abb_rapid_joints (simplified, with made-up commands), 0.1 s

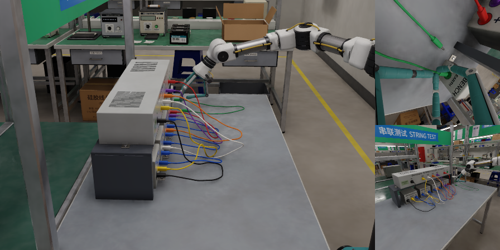R joints 109 65 -112 74 92 -42 10, 787 -598 816, 58 1 -82, 82 0 58, 8, tips 0 -16 168, 7 -1 195, -8 -1 196. Torso joints 222. Base. Camera 682 1183 1460, 4 -92 -40, -100 -4 0
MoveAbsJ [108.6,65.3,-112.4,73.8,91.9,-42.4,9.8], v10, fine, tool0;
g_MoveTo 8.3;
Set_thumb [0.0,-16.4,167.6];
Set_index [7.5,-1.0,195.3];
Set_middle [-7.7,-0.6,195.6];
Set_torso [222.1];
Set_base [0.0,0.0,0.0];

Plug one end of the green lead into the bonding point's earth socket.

MoveAbsJ [107.6,62.1,-111.1,69.0,94.3,-43.0,7.3], v200, fine, tool0;
g_MoveTo 0.0;
Set_thumb [0.0,-16.2,167.8];
Set_index [-3.3,-1.5,191.5];
Set_middle [1.9,-0.8,192.0];
Set_base [-0.1,-0.2,0.0];
